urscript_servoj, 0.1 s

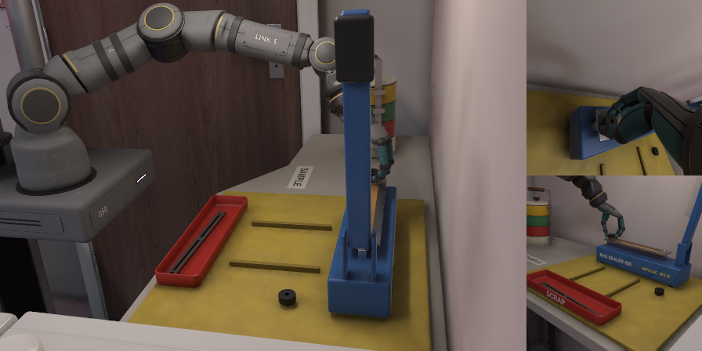R joints -40 65 -53 59 21 50 52, 657 76 114, -1 2 -100, 72 -69 -2, 19, tips 14 24 104, 18 55 105, 4 55 105. Torso joints 524. Base. Camera 716 -824 491, -26 89 -39, 97 25 -7
servoj([-0.6995, 1.1323, -0.9333, 1.0273, 0.3581, 0.8702, 0.9093])
rq_move(195)
set_thumb([0.014, 0.024, 0.104])
set_index([0.018, 0.055, 0.105])
set_middle([0.004, 0.055, 0.105])
set_torso([0.524])
set_base([0.000, 0.000, 0.0000])

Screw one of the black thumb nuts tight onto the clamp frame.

servoj([-0.7068, 1.0624, -0.8825, 1.1364, 0.3520, 0.7339, 0.7387])
rq_move(237)
set_thumb([0.015, 0.025, 0.103])
set_index([0.018, 0.056, 0.104])
set_middle([0.004, 0.056, 0.104])
set_base([0.000, 0.000, 0.0002])
